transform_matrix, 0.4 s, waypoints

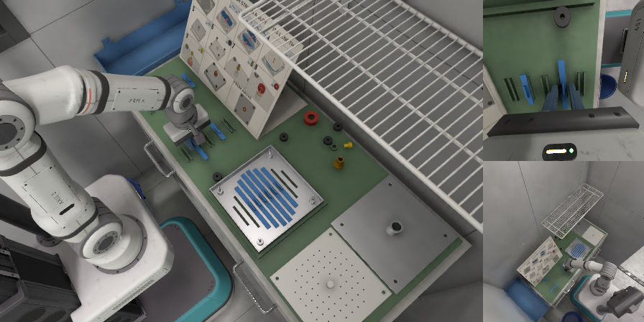R 389 74 38, 0 1 -100, -100 0 0, 22. Base. Camera 262 -434 868, 21 41 -89, 80 -60 -9
matrix: 0.003 -1.000 0.001 0.389 -1.000 -0.003 0.006 0.074 -0.006 -0.001 -1.000 0.038; gripper: 0.022
base: 0.000 0.000 0.000

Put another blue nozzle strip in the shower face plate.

matrix: 0.006 -1.000 0.005 0.389 -1.000 -0.006 0.006 0.074 -0.006 -0.005 -1.000 0.038; gripper: 0.000
base: 0.000 0.000 -0.001
